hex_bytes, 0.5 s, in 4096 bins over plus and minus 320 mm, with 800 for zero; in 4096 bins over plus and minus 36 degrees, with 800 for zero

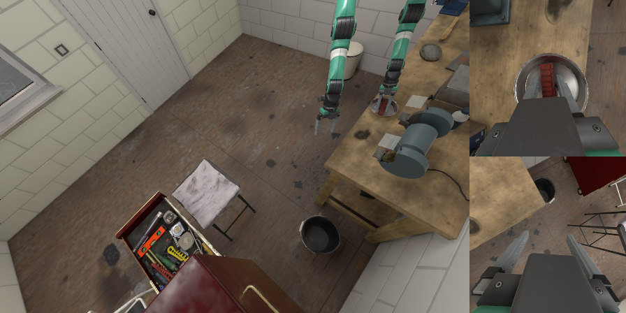R 292 938 616, -8 94 -34, -97 -16 -20, 80. L 685 1069 816, -6 88 -46, -83 21 52, 36. Base. Camera 1106, -18 86 48, 98 21 0

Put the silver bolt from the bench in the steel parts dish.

80080080080080080000081B7EC73E7EE7FF7F58C8800800800
